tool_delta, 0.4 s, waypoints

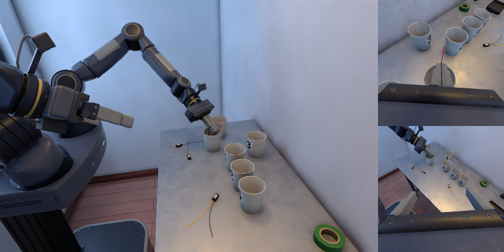R -177 179 398, 55 62 56, 79 -18 -59, 110. L 60 415 755, 54 62 -58, -73 -1 -69, 1. Camera 511, -4 46 89, 100 9 0

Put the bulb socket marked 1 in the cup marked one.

L500500500500500500519
